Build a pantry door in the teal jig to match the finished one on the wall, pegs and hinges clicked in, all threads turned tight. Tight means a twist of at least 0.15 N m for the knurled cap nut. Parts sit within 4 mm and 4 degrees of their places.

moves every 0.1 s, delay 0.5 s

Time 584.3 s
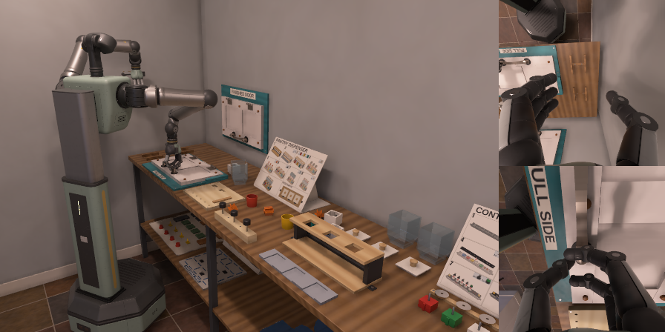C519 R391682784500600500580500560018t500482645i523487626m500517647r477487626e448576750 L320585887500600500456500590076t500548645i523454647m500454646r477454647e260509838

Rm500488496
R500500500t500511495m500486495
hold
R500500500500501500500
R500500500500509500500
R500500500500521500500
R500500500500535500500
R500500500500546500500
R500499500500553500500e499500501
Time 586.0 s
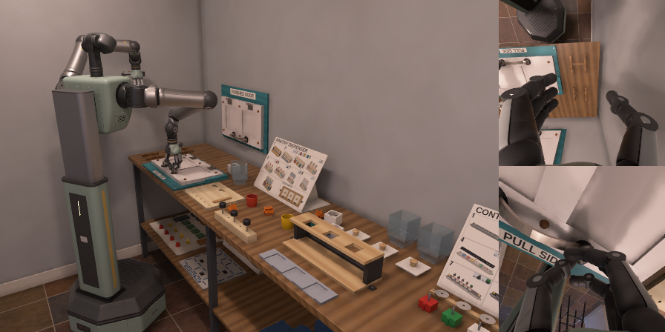C519 R391682784500600500586500449016t500483645i523487626m500516648r477487626e448579749 L320585887500600500456500590076t500548645i523454647m500454646r477454647e260509838

R500500498500553500500
R500500498500554500500e500500500
R500499498499553500500
R500499498499553500500
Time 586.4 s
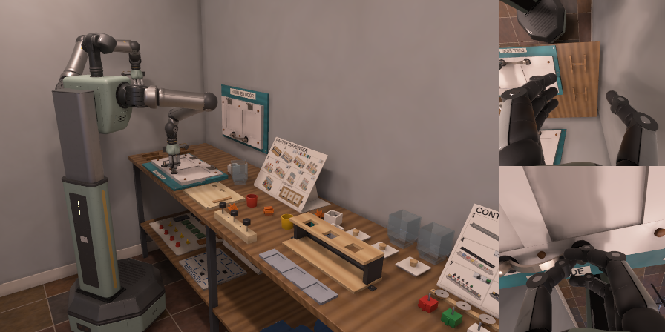C519 R391682784500600500534501406016t500483645i523487626m500516648r477487626e448580748 L320585887500600500456500590076t500548645i523454647m500454646r477454647e260509838

R499499498500553500500
R499499498500554500500
R499499498500554500500
R499499499499552500500e500502501
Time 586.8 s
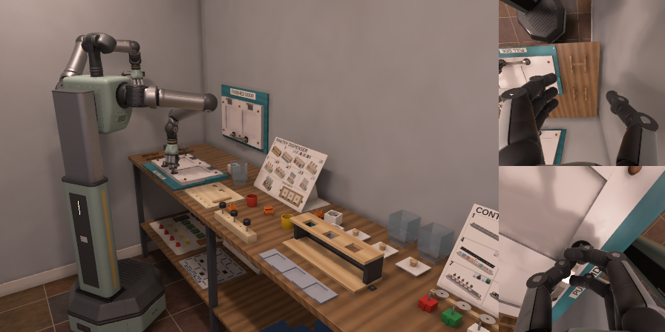C519 R391682784500600501456501410016t500483645i523487626m500516648r477487626e448580748 L320585887500600500456500590076t500548645i523454647m500454646r477454647e260509838

R499499499499552500500
R499499499500553500500e500499501
R499499499500553500500
R498499499500553500500
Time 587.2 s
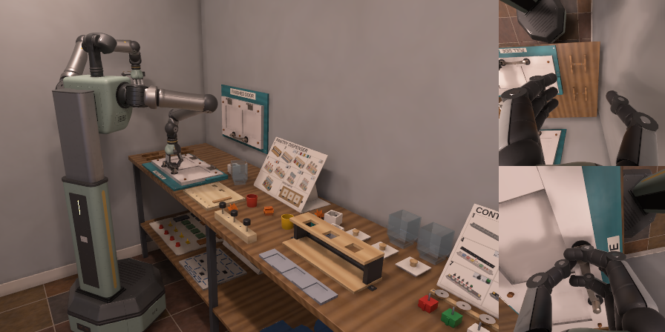C519 R392682784500600501402500479016t500483645i523487626m500516648r477487626e448582747 L320585887500600500456500590076t500548645i523454647m500454646r477454647e260509838

R498499500500554500500
R498499500500553500500
R499499500500553500500e500501500
R499499500500553500500
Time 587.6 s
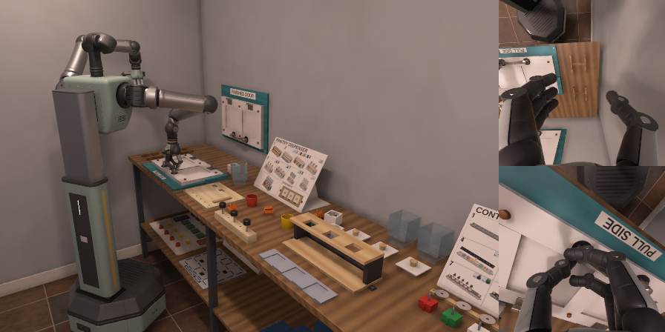C519 R392682784500600500411500545016t500483645i523487626m500516648r477487626e448583747 L320585887500600500456500590076t500548645i523454647m500454646r477454647e260509838

R499499500500551500500
R499499500500540500500
R499499500500528500500
R499499500500514500500
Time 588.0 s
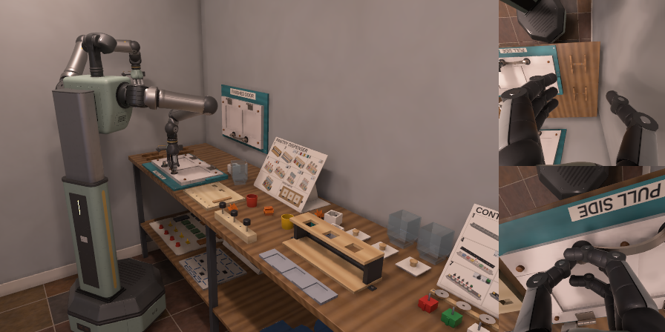C519 R392682784500600500470500595016t500483645i523487626m500516648r477487626e448584746 L320585887500600500456500590076t500548645i523454647m500454646r477454647e260509838

hold
hold
Rt500489500m500508500
Rt500487499
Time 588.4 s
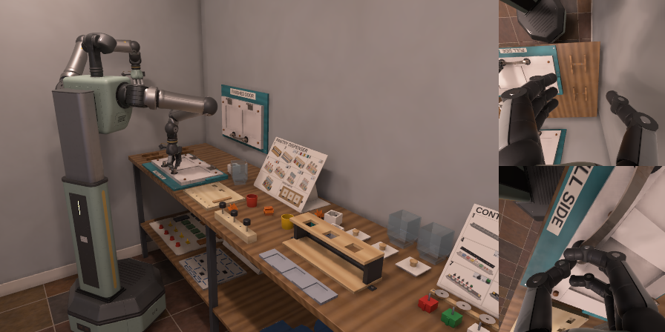C519 R392682784500600500545500590016t500483645i523487626m500516648r477487626e448585745 L320585887500600500456500590076t500548645i523454647m500454646r477454647e260509838

Rt500488498m500508499
Rt500489499m500507500
Rt500497500m500502499
Rt500501501
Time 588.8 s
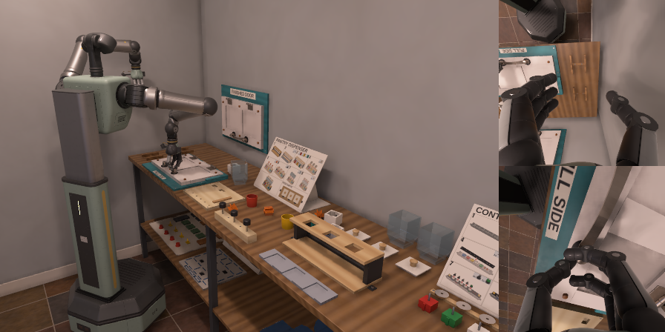C519 R392682784500600500551500586017t500482645i523487626m500517648r477487626e448585745 L320585887500600500456500590076t500548645i523454647m500454646r477454647e260509838

Rt500504501
hold
hold
hold
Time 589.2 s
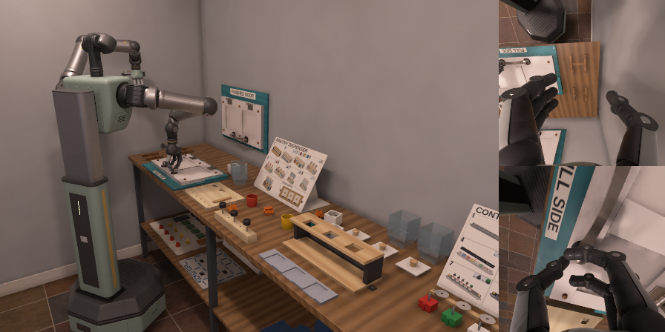C519 R392682784500600500551500586037t500470644i523487626m500525647r477487626e448585745 L320585887500600500456500590076t500548645i523454647m500454646r477454647e260509838

hold
R499495500500493500500e501495502
R499491500501483500500e500491503
R499493499501467500500
R499497498500454499500e500490507
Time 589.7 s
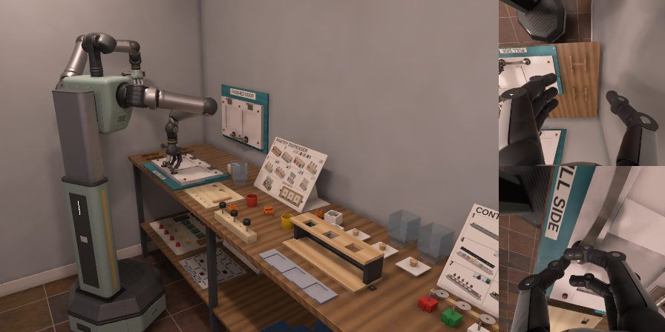C519 R392682784500600500551500586033t500473645i523487626m500525647r477487626e448585745 L320585887500600500456500590076t500548645i523454647m500454646r477454647e260509838

R499499499500448499500
R499499500500447500500e499494505
R499500500500447500500
R499499500500446500500
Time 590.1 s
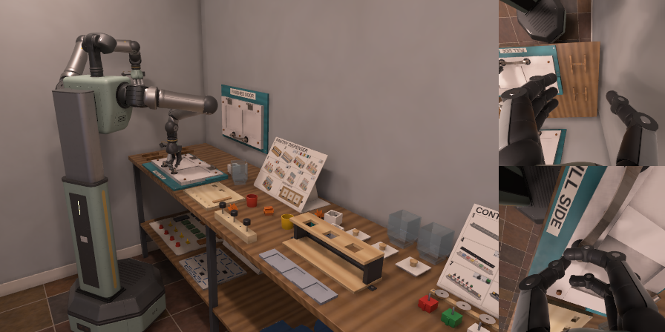C519 R391680784500600501534499594033t500474645i523487626m500525647r477487626e448583746 L320585887500600500456500590076t500548645i523454647m500454646r477454647e260509838

R499499499500446500500e500496503
R499499499501447500500
R499499499501446500500
R499500499500446499500
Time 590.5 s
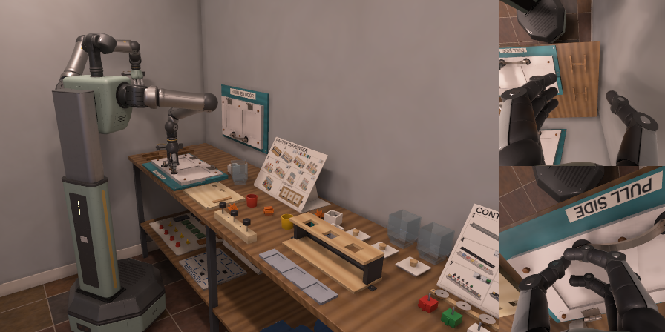C519 R392679784500600500459500591033t500474645i523487626m500525647r477487626e448580747 L320585887500600500456500590076t500548645i523454647m500454646r477454647e260509838

R499500499500447499500e500496505
R499499499500447500500
R499499500501447500500
R499499500501447500500
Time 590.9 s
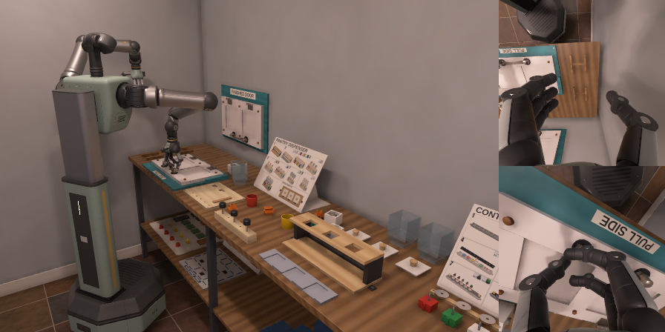C519 R391679784500600500406500534033t500474645i523487626m500525647r477487626e448579748 L320585887500600500456500590076t500548645i523454647m500454646r477454647e260509838

R499499499500447499500e501497504
R500499499500446499500
R499499500500447500500e500496503
R499499500500447500500
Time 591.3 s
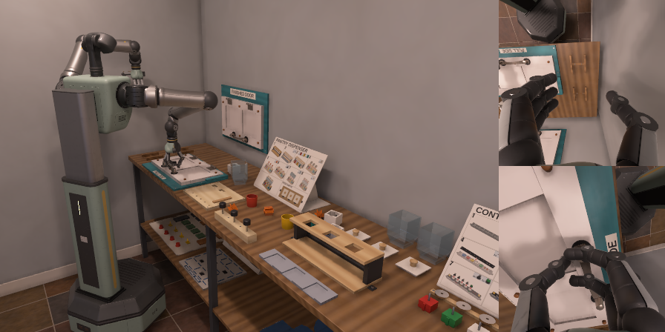C519 R391679784500600500411500455033t500474645i523487626m500525647r477487626e448578748 L320585887500600500456500590076t500548645i523454647m500454646r477454647e260509839

R499500499501447500500
R499500499501446500500e500497501
R499499499500446500500
R499499500500447500500
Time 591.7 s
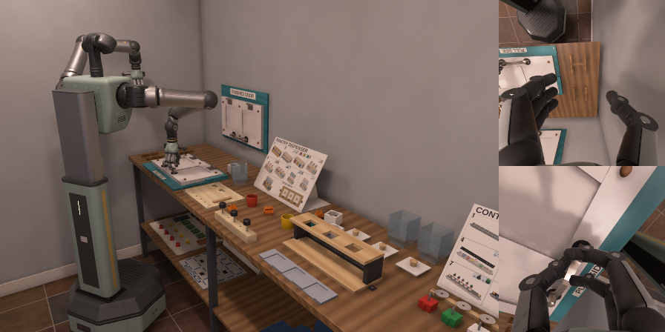C519 R392679784500600500470500405033t500474645i523487626m500525647r477487626e448577749 L320585887500600500456500590076t500548645i523454647m500454646r477454647e260509838

R499499499501447500500
R499499499501446500500
R499499499501446499500
R499499499500446499500
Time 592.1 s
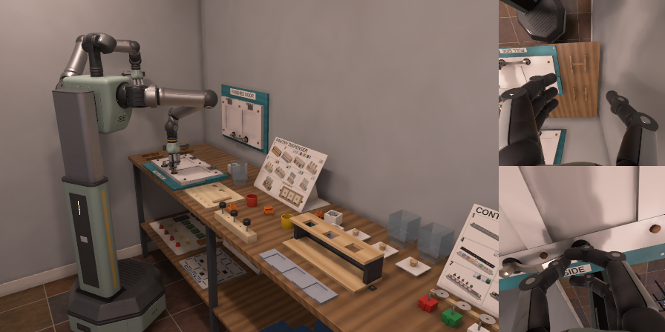C519 R392680784500600500548500412033t500474645i523487626m500525647r477487626e448576749 L320585887500600500456500590076t500548645i523454647m500454646r477454647e260509838

R499499499500447500500
R499500500500449500500e500496503
R499504500501462500500
R499507500501476500500
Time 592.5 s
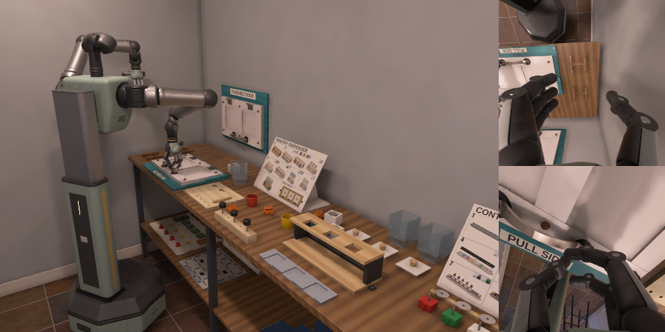C519 R392679784500600500599500483033t500474645i523487626m500525647r477487626e448576750 L320585887500600500456500590076t500548645i523454647m500454646r477454647e260509838

R499505499500488500500
R500501499
hold
hold
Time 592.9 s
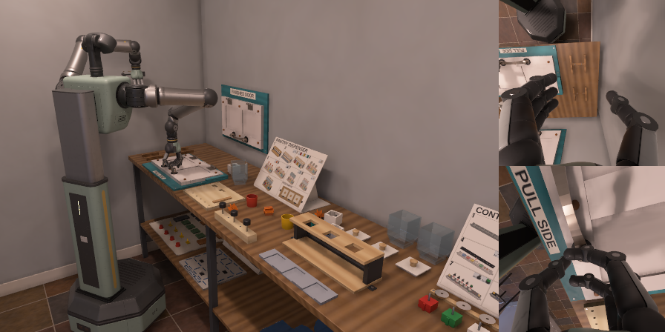C519 R391680784500600500588500547033t500474645i523487626m500525647r477487626e448575750 L320585887500600500456500590076t500548645i523454647m500454646r477454647e260509838

Rt500509500m500492500
Rt500510500
Rm500491500
hold
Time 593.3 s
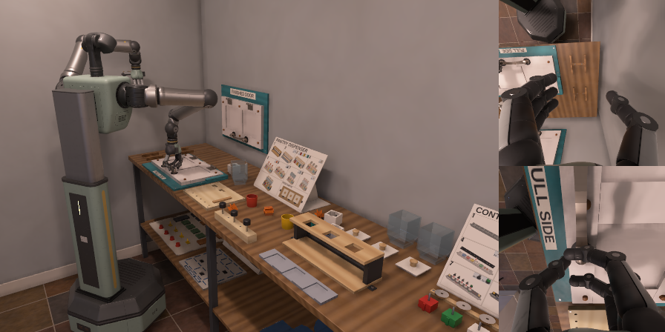C519 R392682784500600500580500560033t500474645i523487626m500525647r477487626e448576751 L320585887500600500456500590076t500548645i523454647m500454646r477454647e260509839

Rt500505499
Rt500507498m500495499
Rt500509498m500493499
Rt500511497m500491498
Rt500512496m500489497
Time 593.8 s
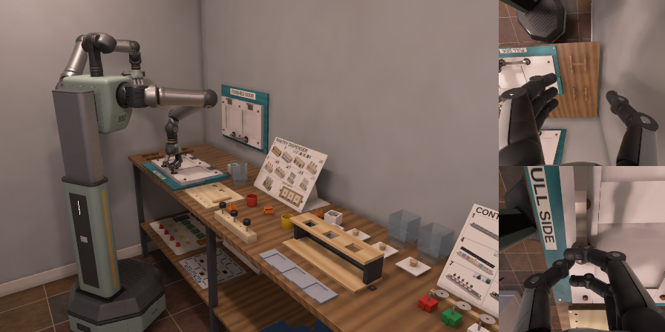C519 R392682784500600500580500560019t500481645i523487626m500517647r477487626e448576751 L320585887500600500456500590076t500548645i523454647m500454646r477454647e260509839

Rt500512496m500488496
Rt500512495m500486495
hold
R499500500500501500500
R499500500500509500500
R499500500500520500500
R500500500500535500500
R500499500500547500500e500500500
R500499500500552500500
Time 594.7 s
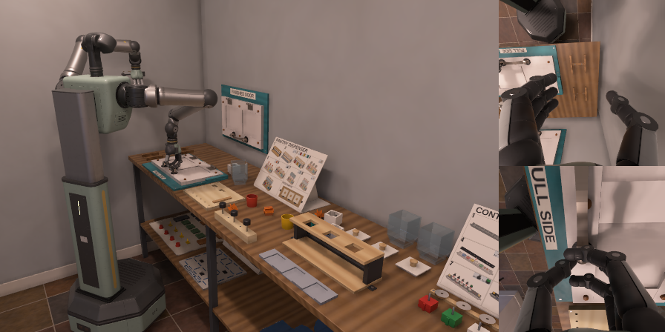C519 R391682784500600500580500560015t500484645i523487626m500517648r477487626e448576751 L320585887500600500456500590076t500548645i523454647m500454646r477454647e260509839

R500500500500554500500
R500500500500554500500
R500500500499554500500
R500500499499554500500e500501501
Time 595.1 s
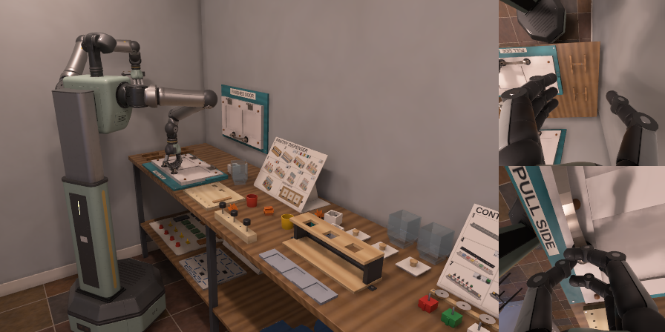C519 R391682784500600500594500534015t500484645i523487626m500517648r477487626e448577750 L320585887500600500456500590076t500548645i523454647m500454646r477454647e260509839

R500499499500554500500
R500500499500553500500
R500500499499553500500
R500499498499554500500e500502500
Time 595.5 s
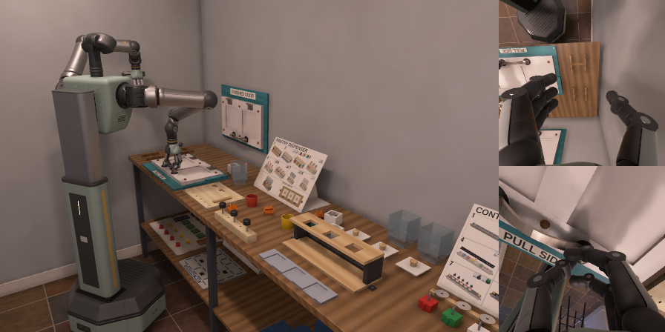C519 R391682784500600501586500449015t500484645i523487626m500517648r477487626e448578749 L320585887500600500456500590076t500548645i523454647m500454646r477454647e260509838

R500499498500553500500
R500500498500552500500
R500500498499553500500e500502500
R499499498499553500500
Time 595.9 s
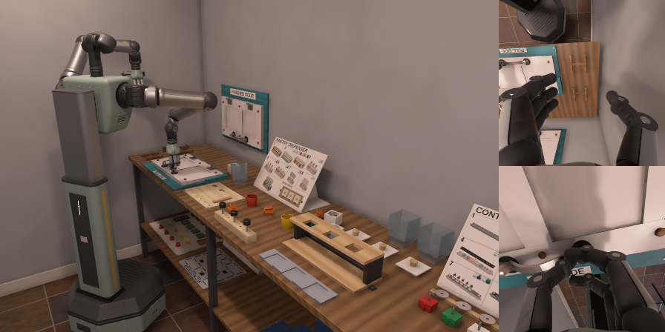C519 R391682784500600501534501406015t500484645i523487626m500517648r477487626e448579749 L320585887500600500456500590076t500548645i523454647m500454646r477454647e260509839

R499499499500553500500
R499500498500553500500e500503499
R499499499500553500500
R499499499500553500500
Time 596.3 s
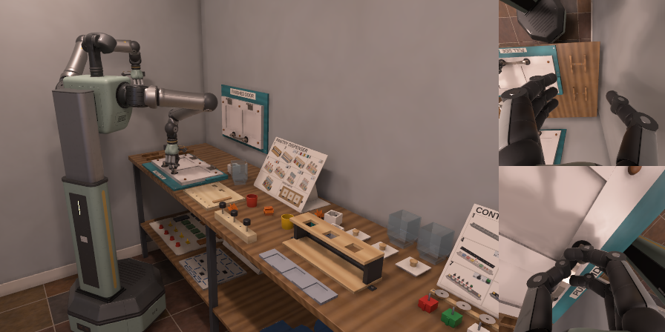C519 R391682784500600501456501410015t500484645i523487626m500517648r477487626e448580748 L320585887500600500456500590076t500548645i523454647m500454646r477454647e260509839

R498499499500553501500e499502499
R498499499500553501500
R498499500500553500500
R499499500500554500500e500500501
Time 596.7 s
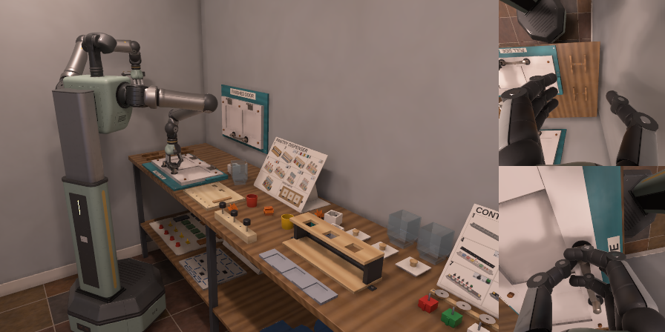C519 R392682784500600500405500469015t500484645i523487626m500517648r477487626e448581747 L320585887500600500456500590076t500548645i523454647m500454646r477454647e260509839

R499499500500553500500
R499499500500553500500
R499499500500553500500
R499499500500553500500
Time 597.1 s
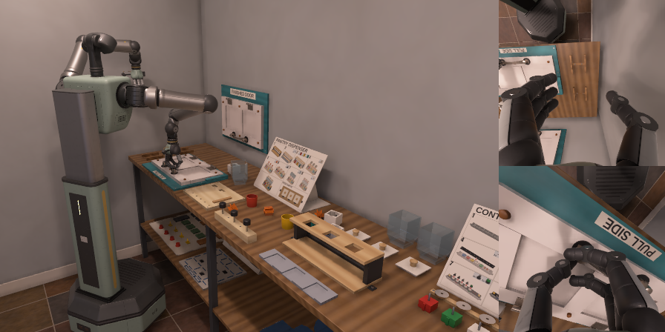C519 R392682784500600500411500545015t500484645i523487626m500517648r477487626e448582746 L320585887500600500456500590076t500548645i523454647m500454646r477454647e260509838

R499499500500551500500e501500500
R499499500500540500500
R499499500500528500500
R499499500500515500500
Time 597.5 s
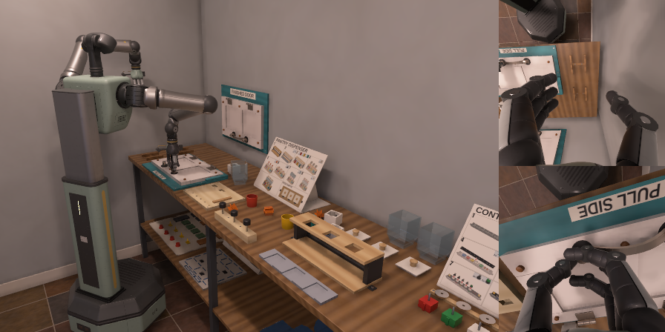C519 R392682784500600500470500595015t500484645i523487626m500517648r477487626e448583746 L320585887500600500456500590076t500548645i523454647m500454646r477454647e260509838

hold
hold
Rt500489500m500508500
Rt500487499
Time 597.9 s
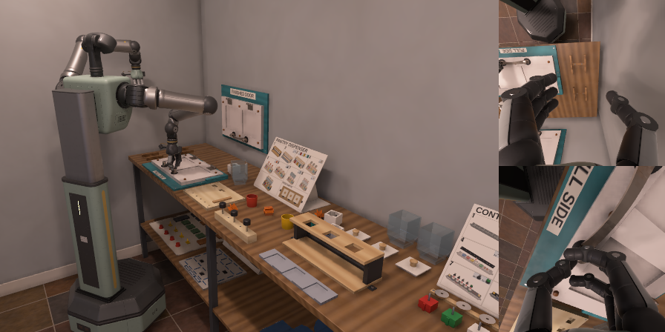C519 R391682784500600500540500592015t500484645i523487626m500517648r477487626e448584746 L320585887500600500456500590076t500548645i523454647m500454646r477454647e260509838

Rt500488498m500507499
Rt500489499m500507499
Rt500497500m500502499
Rt500501501
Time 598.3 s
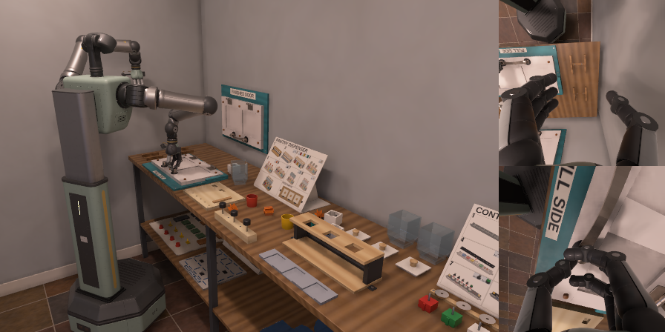C519 R391682784500600500552500586016t500484645i523487626m500517648r477487626e448584746 L320585887500600500456500590076t500548645i523454647m500454646r477454647e260509838

Rt500503501m500499500
hold
hold
Rt500501500
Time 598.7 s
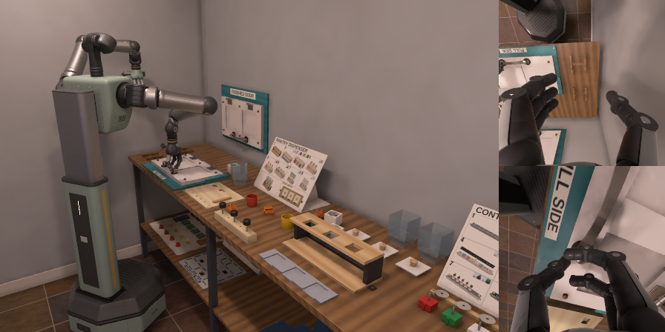C519 R392682784500600500552500586034t500472644i523487626m500524647r477487626e448584746 L320585887500600500456500590076t500548645i523454647m500454646r477454647e260509839

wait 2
R499495499500492500500
R499491499500482500500
R499493500500467500500
R499497500500454500500e500496503
R499499500501449500500
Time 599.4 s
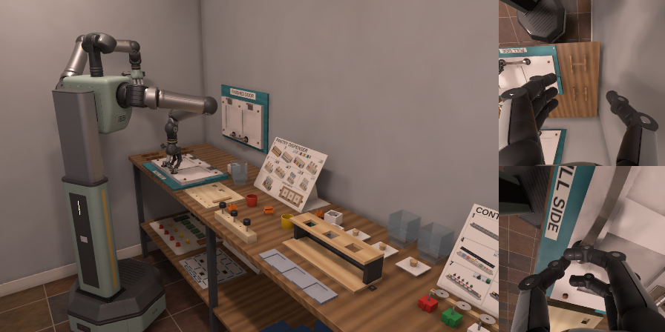C519 R391682784500600500552500586034t500473645i523487626m500525647r477487626e448584746 L320585887500600500456500590076t500548645i523454647m500454646r477454647e260509838

R499500499501447500500
R500500498500446499500e500497503
R499499499500446499500
R499499500500447500500
